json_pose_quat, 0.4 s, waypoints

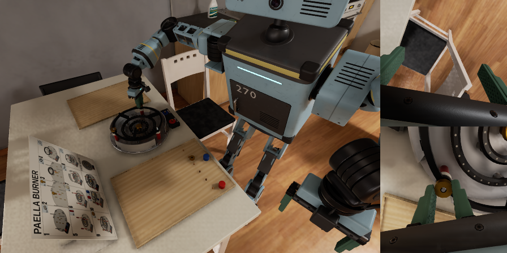R 296 -591 100, -1 -1 -100, 91 41 -1, 24. L 466 336 354, 0 0 -100, 0 100 0, 110. Base. Camera 762 269 815, -51 -50 -70, -69 72 -1
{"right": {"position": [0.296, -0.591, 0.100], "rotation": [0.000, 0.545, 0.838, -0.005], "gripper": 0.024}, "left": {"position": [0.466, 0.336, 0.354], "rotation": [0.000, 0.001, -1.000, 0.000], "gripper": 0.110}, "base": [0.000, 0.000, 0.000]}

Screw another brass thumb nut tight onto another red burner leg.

{"right": {"position": [0.295, -0.590, 0.100], "rotation": [0.003, 0.856, 0.518, -0.003], "gripper": 0.000}}
